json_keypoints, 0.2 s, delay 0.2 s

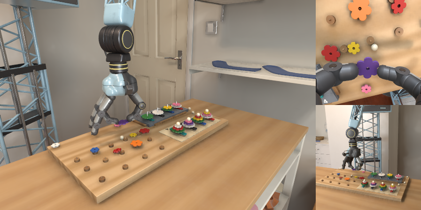R 571 -144 78, 1 0 -100, -75 -66 0, 28, tips 0 -27 158, 30 101 173, 0 24 160, -30 101 174. Camera 895 -757 373, -28 90 -32, 95 30 -1
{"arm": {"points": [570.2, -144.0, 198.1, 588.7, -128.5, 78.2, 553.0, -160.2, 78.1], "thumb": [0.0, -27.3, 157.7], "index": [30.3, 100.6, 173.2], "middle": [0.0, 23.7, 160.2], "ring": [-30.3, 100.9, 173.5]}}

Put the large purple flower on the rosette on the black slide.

{"arm": {"points": [585.6, -103.1, 206.7, 594.9, -88.6, 86.8, 577.3, -116.8, 86.7], "thumb": [0.0, -24.8, 157.0], "index": [30.3, 100.5, 173.3], "middle": [0.0, 19.1, 158.4], "ring": [-30.3, 101.0, 173.4]}}
